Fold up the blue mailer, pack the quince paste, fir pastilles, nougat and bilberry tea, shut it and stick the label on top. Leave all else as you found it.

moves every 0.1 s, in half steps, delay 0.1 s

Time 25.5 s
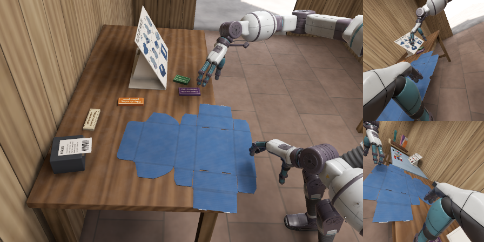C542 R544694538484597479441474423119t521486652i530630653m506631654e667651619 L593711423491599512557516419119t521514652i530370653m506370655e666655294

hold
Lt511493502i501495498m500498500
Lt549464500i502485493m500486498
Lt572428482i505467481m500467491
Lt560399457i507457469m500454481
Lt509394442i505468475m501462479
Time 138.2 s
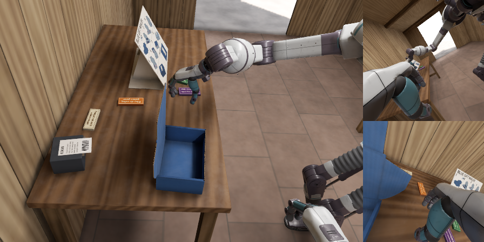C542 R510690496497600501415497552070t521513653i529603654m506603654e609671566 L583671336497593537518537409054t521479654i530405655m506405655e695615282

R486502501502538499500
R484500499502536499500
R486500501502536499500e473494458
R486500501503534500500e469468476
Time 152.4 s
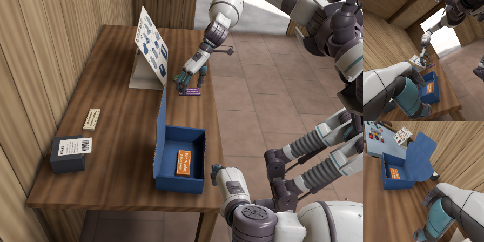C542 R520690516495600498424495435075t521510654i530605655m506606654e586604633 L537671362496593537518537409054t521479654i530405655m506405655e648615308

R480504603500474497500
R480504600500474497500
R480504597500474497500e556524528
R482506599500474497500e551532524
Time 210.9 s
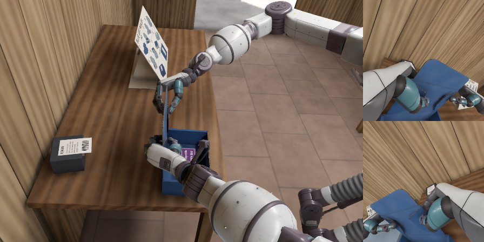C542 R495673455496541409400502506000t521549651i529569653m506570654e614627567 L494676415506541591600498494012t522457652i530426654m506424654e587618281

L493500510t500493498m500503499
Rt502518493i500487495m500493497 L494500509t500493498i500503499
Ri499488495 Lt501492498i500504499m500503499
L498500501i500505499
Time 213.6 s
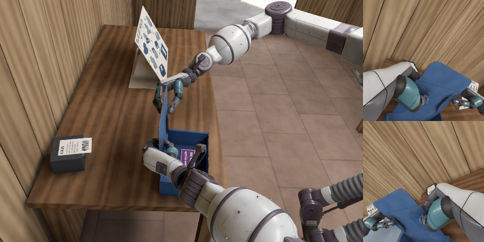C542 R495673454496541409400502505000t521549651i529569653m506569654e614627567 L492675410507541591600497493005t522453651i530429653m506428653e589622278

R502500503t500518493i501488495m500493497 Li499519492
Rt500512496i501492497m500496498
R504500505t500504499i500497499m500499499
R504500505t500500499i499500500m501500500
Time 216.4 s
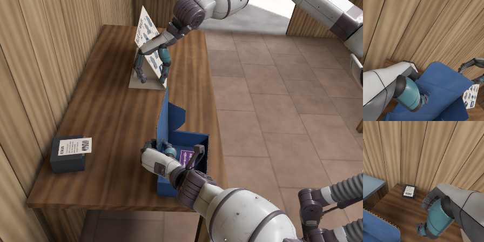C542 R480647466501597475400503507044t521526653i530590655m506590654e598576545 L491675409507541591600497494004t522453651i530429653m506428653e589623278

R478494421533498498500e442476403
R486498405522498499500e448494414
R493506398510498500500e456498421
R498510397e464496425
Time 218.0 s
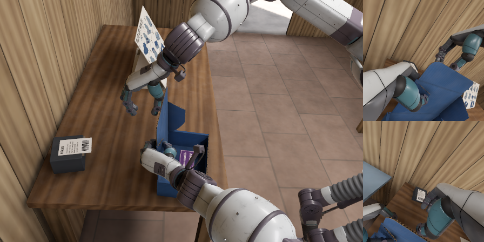C542 R478648422503600500400503508044t521526653i530590655m506590654e578568505 L491675409507541591600497494004t522453651i530429653m506428653e589623278

R537498492500502500500
R536500495
R538502497t501496501
R538506497e508488507 Lm501512495
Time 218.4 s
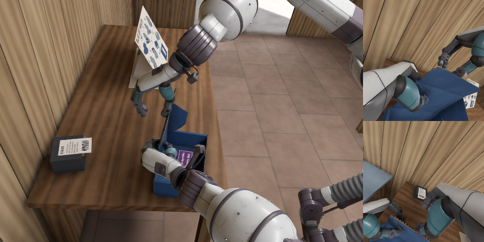C542 R486647420503600499401503510042t521528653i530590655m506590654e581565507 L491675409507541591600497493005t520454652i530430653m506427654e589623278

R536512495t500494501e508486504
R534516495t500492501
R532522496t499491501 Lt506471488i499513494
R530528497
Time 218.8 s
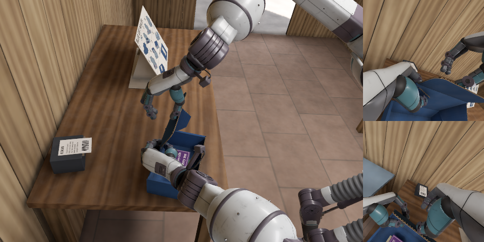C542 R493649419503600499401503511040t523530653i530590655m506590654e582562509 L492676409508541591600497493006t518456652i530434652m507426654e589623278

R527532500t498490501 Lt508470487i499511495
R520534500t497489501
R513526500t496488501
Rt496488501 Lt510469487
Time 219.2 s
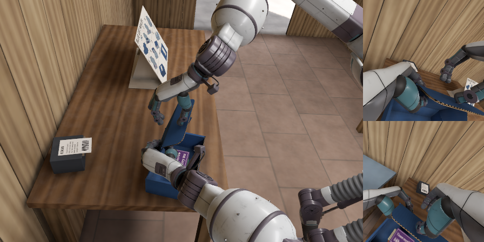C542 R499654418503600499401503511041t524529653i530590655m506590654e582564510 L492676410508541591600497493006t517456652i529434652m507426654e589624278

Rt497489501
hold
Rt498493500
Rt499495500
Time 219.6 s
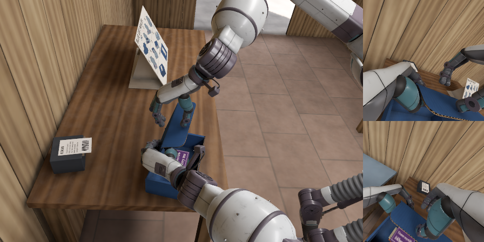C542 R499655418503600499401503511048t521522654i530590655m506590654e582564510 L492676410507541591600497493006t517456652i529434652m507426654e589624278

Rt499496500 Lt511469487m500514493
R501508502500506500500t499497500
R500510500501520502500t500498500e495492476
R502518499503522500500e491496472
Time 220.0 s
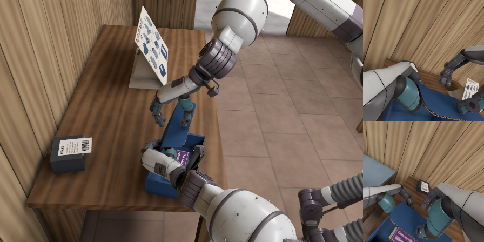C542 R499656419504600499401504514049t520522653i530590655m506590654e582564510 L492676410507541591600497493006t518456652i529434652m507426654e589624278

R503526498t501499500e491504482
R503534498t502500500e491512492 Lt512469487
R503536500t503501500e492512496
R503540500e492516499
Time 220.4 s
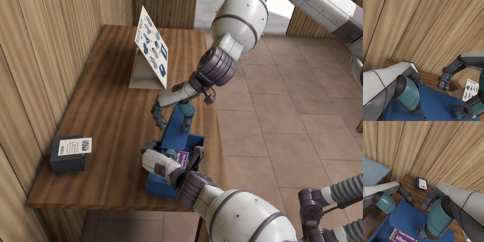C542 R500660418504600499402504522048t518522653i530590655m506590654e581564506 L491676409507540591600498493006t518456652i529433652m507426654e590624278

R498546501t505502501e489520496
R496546501t506502501e490518493
Rt506504501 Lt513469487i500511496
R497532502501502504500t506507501 Lt506470487i500514494m499511495
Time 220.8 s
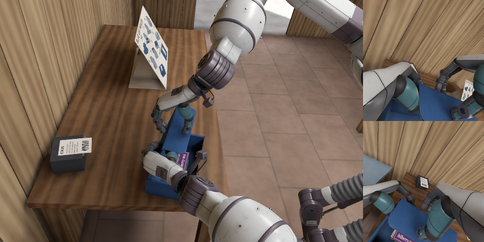C542 R500663418506600499402506521052t519518653i530590655m506590654e580566506 L492677408506538592600500493006t519456652i530433652m507425654e592632277

Rt507510500
Rt507512500
Rt507513499 L487482510495502496500
R497522500t507514499 L489484508497504502500e486482511
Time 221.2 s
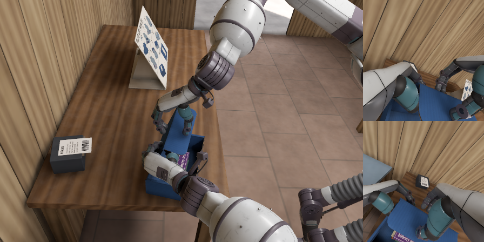C542 R500664418506600498403506522052t519518654i530590655m506590654e579567506 L493677408506538592600500494005t516454651i531434652m506425654e592632277

Rt508515499 L490486510498506507500e493506508
R500520500t507514499 L494490509499506508500e500524507
Rt507511499 L499500506500508510500t509472488e506540508
R502514499 L499500506504506512500
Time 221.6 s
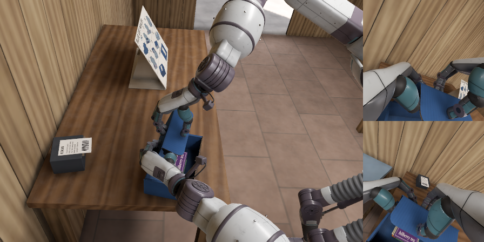C542 R501665418505600499402505522045t521525653i530591655m506591655e579567506 L491676408508535593599508488005t517454651i531433652m505426653e595644277

L499500506505506514500
R500508497 L500500503509508518500
R503506498 L500500500511510522500
R503508498501500502500t502506499i500498500 L500502500512510523500i498516492m501509496
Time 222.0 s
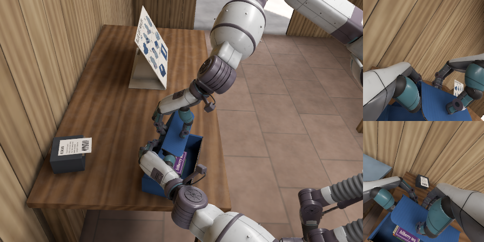C542 R501666418504600499403504522043t525529653i530592655m506591655e579567506 L491677408510531594596521483004t518455651i531432653m505427653e599661281

R503506498t500505499 L499502498512510523500e522598549
Rt500503499 L500504497508506514500
Rt499502499 L499502498504502505500
Rt498501499i500496499m500497499 L499498498
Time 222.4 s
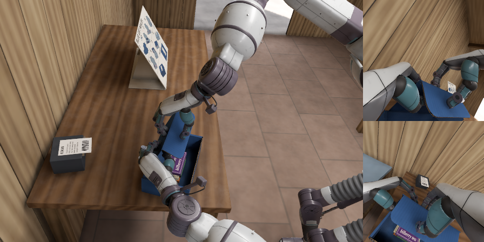C542 R501666417503600499402503522042t525530653i530592655m506592655e579567505 L491678408512527596592534479004t518455651i528431653m506429652e603678289

Rt497500500 Lt507471488i501519492m501506498
Rt497500500 Lt505478492i501514494m501504498
Rt496500500 Lt502492498i501505498m500502499
Rt497499501i500496500m500497500 Lt500501500i499500500m499500500
Rt497499501 Li499499500m499499500
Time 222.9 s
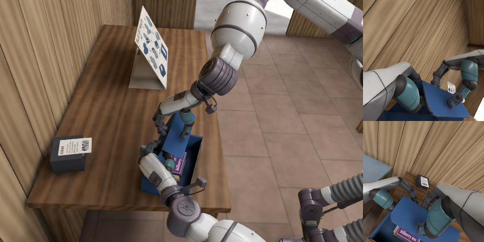C542 R501666417503600499403503522043t523528653i530591654m506591654e579567505 L491678408512527596591535479005t518455652i528431653m506429653e603679289

Rt497499500m500497500 Lt500500499i499499500
Rt497499500 Lt501499499i500498500m500498500
Lt501501499i500496500m500496500
Li500498500m500497500
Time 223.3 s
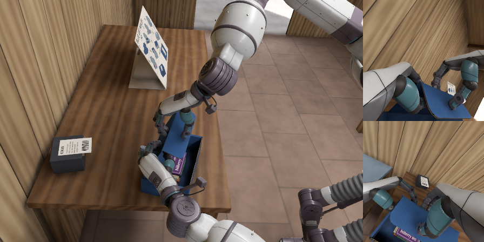C542 R501666417503600499403504522043t521526653i530590655m506590655e579567505 L491678408512526596591535479010t518459652i527429653m505428653e603679290

L498500497
R498506501t499500499m500499499 L493502478t502503501i501496501m500497501
R496508501m500500499 L488504454t503504501i501494501m500495501
R494510502500502500500i500499499 L483506440t504506501i502493501m500494501
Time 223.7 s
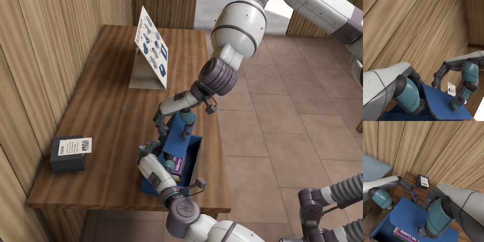C542 R501667417504600499403504522044t521525653i530589655m506589654e579567505 L491678406512526596591535479016t519461652i528426653m505425653e603679289

R494512502m500501500 L483508438t503504501
R494512502i500501500m500501501 L481510432t503505501i501495501m500496501e514512499
R493512500501502502500t500502500m500501501 L480510430498502501500t500502501e510518507
R493512500 L479512458489508506500t499504500i500494500m500494500e487500512
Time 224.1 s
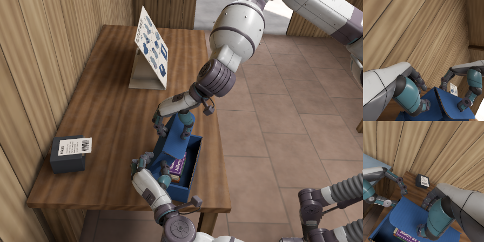C542 R500668418504600499403504523045t520524653i530588654m506590654e578568505 L487679392512526596591535479029t523468653i530419654m505418654e606680288

R493512500t501503500i500501500 L478516491480516510500t499506500i500492500m500492500
R491510502500502500500 L479514508474520512500t499509500i500490500m500490500
R491510504t502503501 L478518511471520512500t499510500i500489500m500489500
R494508502t502503501 L480516510470520513500t500511500i500489500m500489500
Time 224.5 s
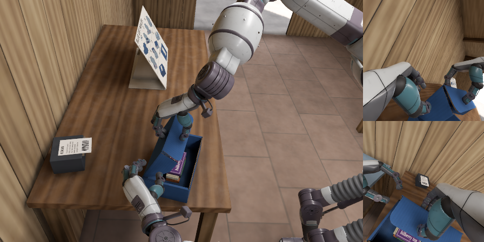C542 R500670418504600499403504524045t519524653i530590654m506590655e577569504 L483683387519539590586537466044t522474653i530410655m505410654e600678292

Rt502503501 L482516509471520514500t500509500i500491500m501491500
Rt503503500 L482516509472520513500
L481516512471520512500m500498500
L480516510471520512500
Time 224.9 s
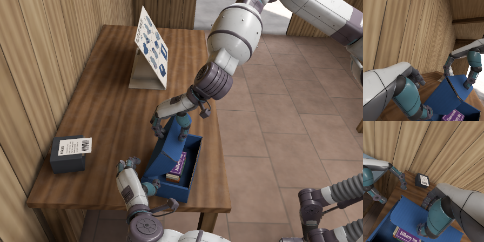C542 R499670418504600499403504525044t520526654i530590654m506590655e577570504 L480687389527558576576536446067t521486654i530398655m506398654e590671298

L480518510471520514500e457458530
Rt503501500 L483518510471520514500e457458530
L483516510472520513500e460460533
L482518513472520513500
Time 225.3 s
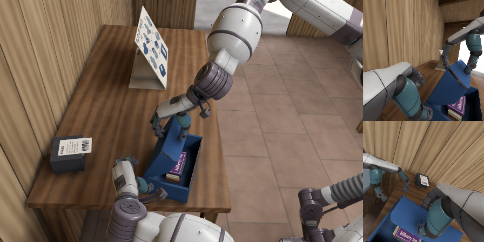C542 R499670418504600499403504525044t521526653i530590654m506590655e577570504 L476692390531575558563529428068t521487654i530398655m506398654e580663305

L481518512471518514500
L484518512470518513500
L484518512471520512500
L484520515472520513500
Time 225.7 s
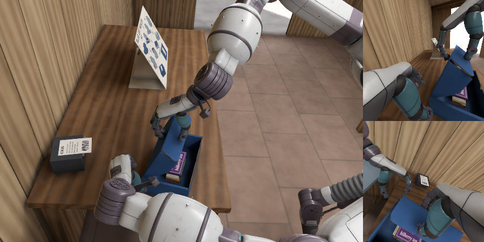C542 R499670418504600499403504525044t522526653i530590654m506590655e577570504 L473696392530588536549518415069t521487654i530398655m506398654e572656313

Rt502501500 L486524518472520513500
L492532523474518512500
Rt502501499 L501540532478514511500
L510546537488508507500
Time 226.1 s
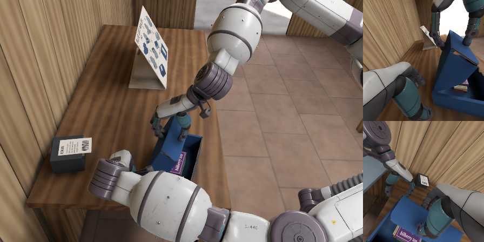C542 R499670418504600499403504525044t522526653i530590654m506590655e577570504 L470702395525596514535505406069t521487654i530398655m506398654e566651323

L515542536
Rt501501500 L511528522
L503510508500500500500
hold
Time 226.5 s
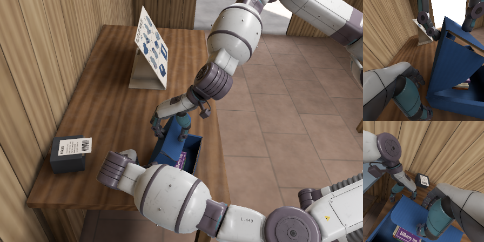C542 R499671418504600499403504525045t522525653i530590654m506590655e577570504 L473710401523597508531500405069t521487654i530398655m506398654e566654326

Rm500501499
L501502502e499494496
Rt501501501 L508502501
Rt500503500i500499500m500499500 L516500498
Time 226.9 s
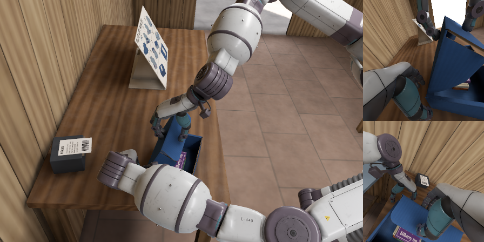C542 R499671418504600499403504525045t522525653i530590654m506591654e577570504 L473710402523597508531500405069t521487654i530398655m506398654e566653325

Rt500505500i500497500m500498500 L522502499
Rt499500500i500501500m500500501 L519502498500498500500
Ri500501500 L518502501
R500506500500500503500 L518502501
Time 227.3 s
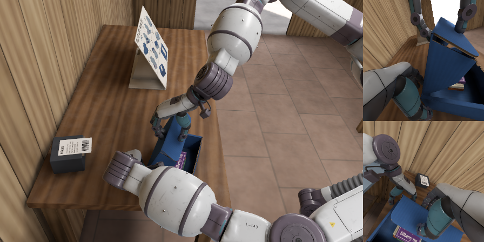C542 R499670418504600499403504525044t521526653i530590654m506590654e577570504 L477710402523597507531500405069t521487654i530398655m506398654e568654321

R515516496504498512500
R530526493507498522500t501501500
R537534492507498530500e494508492
R535538494508498534500e486528495
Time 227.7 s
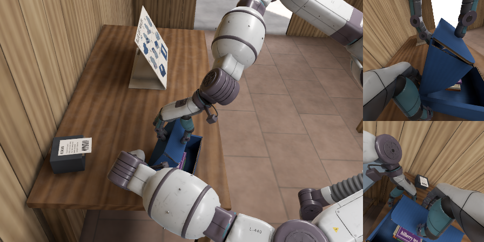C542 R502673417496600502403495524046t521525653i530591654m506591655e577569503 L479711402523597508532500405069t521487654i529397655m506398654e569655318

R534542492509500536500e480536483
R532544493509500536500e477538472 Li501501500
R530544493509500538500e472562476
R527542492509500536500e470584490 L502500499
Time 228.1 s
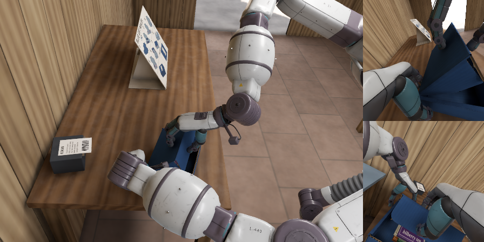C542 R509680416471595507407470522046t522525653i530591654m506591655e574575500 L479710402523597508532500405069t521487654i529397655m506398654e569655318

R516528495504500522500t500502500e480564497
R503512498502500509500
L500500500500500500500
R497502500
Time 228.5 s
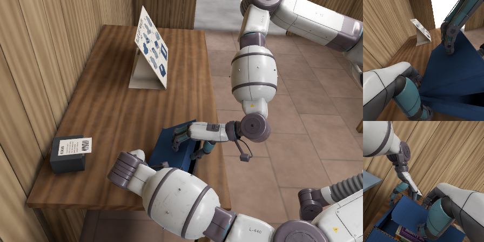C542 R512685415456589511414454521046t521525653i530591654m506591655e570587499 L479710402523597508532500405069t521487654i530397655m506398654e569655318

R498502501501500502500m500499499
R507508500502500509500t501503500i500499500e495516496
R514514499504500515500m500499500e490538493 Li501502500
R515522496504500515500e488548497
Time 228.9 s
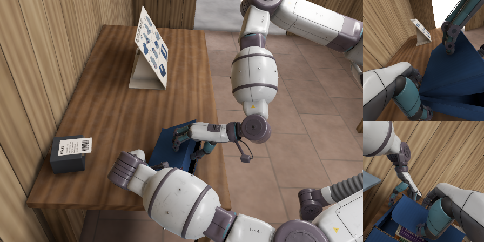C542 R513686415453588511415452520046t521525653i530591654m506591654e569588498 L479710402523597508532500405069t521487654i530397655m506398654e569655318

R510522497503500510500e491542494
R507528500501500502500t500502500 Li500501500
R504524499498500494500
R503522498496500485500t499504500i499498500
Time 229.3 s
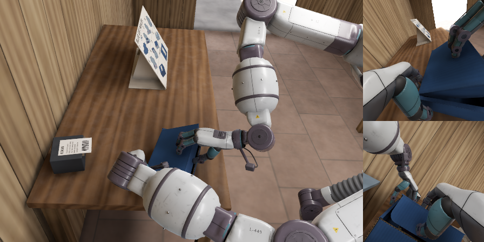C542 R515690414448584513418446519047t522524654i530591654m506591655e568596498 L479710402523597508532500405069t521487654i530398655m506398654e569655318

R503520498494500479500t499502500i499500501m500501500
R505512496494500475500t499501500i500502501e506496518
R508504494494500472500t500499500m501502500e507490520
R510502493493500470500t500498500e508488521 Li500501500
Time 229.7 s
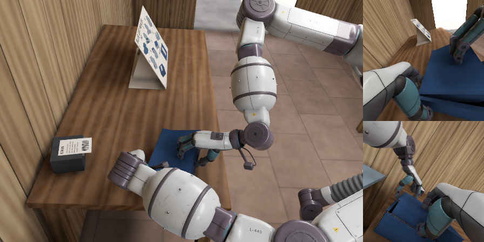C542 R517694413460591510411459521046t521526654i529591655m506592655e568598501 L479710402523597508532500405069t521487654i530398655m506398654e569655318

R508506494493500470500i500501499
R508510497492500473500t500498500m500498499
R507518500492500473500
R504518499493500478500
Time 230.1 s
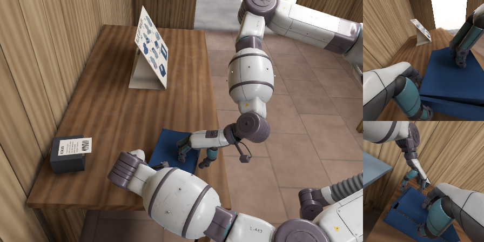C542 R520696412480598505405479523050t521524654i530593655m506595655e570597505 L479711402523597508532500405068t521487654i530398655m506398654e569655318

R504518499494500482500
R504512499497500490500i500499500 Li500499500
hold
Ri500498500
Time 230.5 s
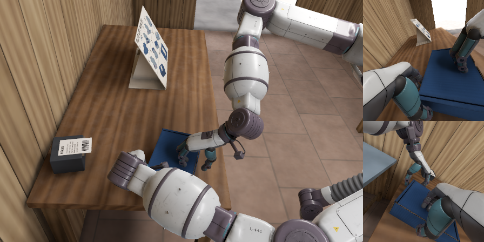C542 R521699412493600502403492524050t521523654i530594654m506593654e570599508 L479711402523597508532500405068t521487654i530398655m506398654e569655318

hold
R500496500 L499498498e496508495
R500472500i501499500 L490486490
R498448501t500503499i500498500 L479476478
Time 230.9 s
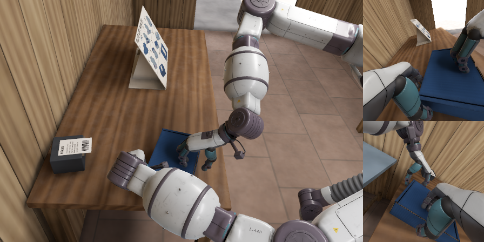C542 R522699412493600502403493524049t521523654i530593654m506593654e570599508 L479710401523597508532500405069t521487654i530397655m506398654e569655318

R490428503500498503500t500506499i500495500m500496500e514454515 L473456468
R483438510500496503500t500505500m500492501e515458516 L480460460500498500500
R456450525502490509500i500495500m500496500e518470531 L486454448
R430468540501486514500t500503500i500495500m500496500e521488544 L496450438t500499500i500502500m500502500
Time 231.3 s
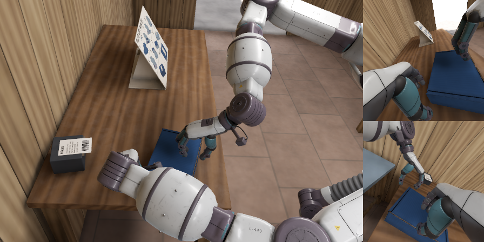C542 R518684413490600501403490521039t521528653i530588654m506587655e573592511 L474702394523597508533500405069t521487654i530397655m506398654e568651318

R414478549499484518500t500504500m500497500e523496550 L514444442497506502500t500495500i500505500m500505500
R413482550500482520500t501507498i500496499m500497499e522504549 L535446456495512504500t500492500i500509500m500508500
R414482552500482520500t500499500i500499500m499500500e520512547 L561456484493518508500t500489500i500510500m500510500
R414484549498482521500t500501500i500499500m500499500e520516547 L581470512491522512500t500496500i500505500m500505500
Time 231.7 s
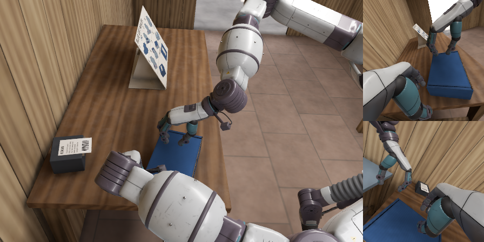C542 R500679423478597501403478508030t522534652i530583654m506584654e577590521 L478690383520598505527499404057t521481654i530404655m506404654e571646308

R413484550498480521500t501511498i500492498m500496499e520516543 L590478527490526513500t500497500i500504500m500504500
R412486553498482521500t500499500i500501500m500499500e518520541 L593482530488528511500t500497500
R411484552498482521500t500498501e516520535 L592484533490528510500t501493499i500505500m500503500
R413484550498482521500e514526532 L591484534490526510500t500499500i500501500m500501500
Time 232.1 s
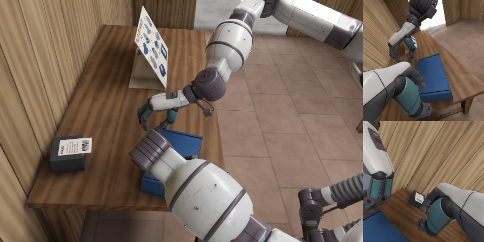C542 R480675434464593496407464496025t522536652i530580654m506582654e581593529 L497685388509599494509493401046t521476654i530410655m506409654e577644298

R416488551500482520500e510538530 L594488532490526510500t500497500i500502500m500501500
R418480547498482521500e508530524 L584480529493524510500t500501500i500499500m500499500
R450494530498488514500 L554492519495516504500i500499500
R481498512 L519496508t500501500
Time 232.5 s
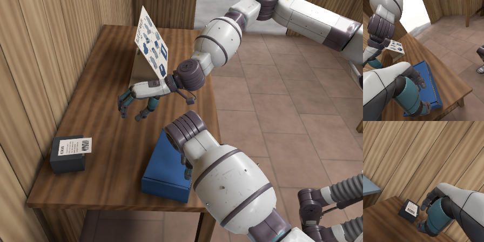C542 R462672444452587491414452484031t522533653i530584654m506584654e583598534 L515682394498599486492486401042t522473653i530411655m506410654e580643292

R496500501500500503500
hold
L500502500500500500500 B501500500
B509500500
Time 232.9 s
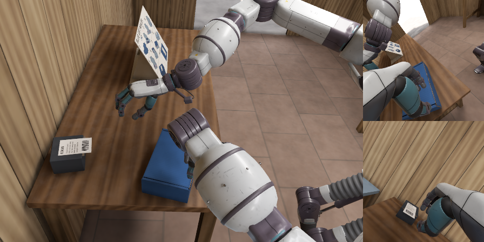C542 R461671444451587491415450483031t522533653i530584654m506584654e584600535 L516681394499599486491486401044t522474653i530410655m506410654e580643292

B524500500
B540500500
B549500500
B550500501
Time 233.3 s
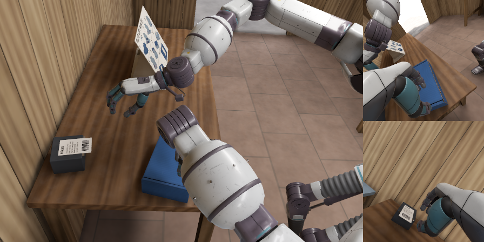C542 R450670446450586491415449483031t522533653i530584654m506584654e574600536 L505681395498599486491486401044t522474653i530410655m506410654e571643293

B543500501
B529500500
B512500500
hold
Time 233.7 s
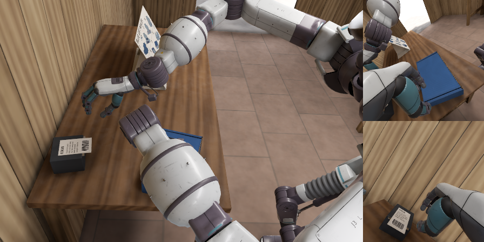C542 R431673447452587490415451483031t522533653i530584654m506584654e556600538 L486682397500599486491486401044t522474653i530410655m506410654e553643294

hold
hold
hold
hold
